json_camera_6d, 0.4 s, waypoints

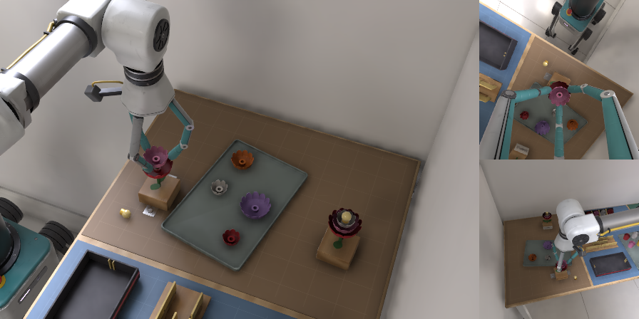R -149 -7 1135, -2 61 79, 37 -73 58, 40, tips 0 -25 200, 24 13 199, -24 14 200. Camera 1787, 3 -64 -76
{"arm": {"position": [-0.149, -0.007, 1.135], "rotation": [-0.929, -0.306, 0.210, 0.370, -0.729, 0.576], "gripper": 0.040, "thumb": [0.000, -0.025, 0.200], "index": [0.024, 0.013, 0.199], "middle": [-0.024, 0.014, 0.200]}}

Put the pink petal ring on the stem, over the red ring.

{"arm": {"position": [-0.149, -0.001, 1.141], "rotation": [-0.929, -0.304, 0.212, 0.370, -0.727, 0.578], "gripper": 0.038, "thumb": [0.000, -0.025, 0.199], "index": [0.023, 0.014, 0.199], "middle": [-0.023, 0.013, 0.199]}}
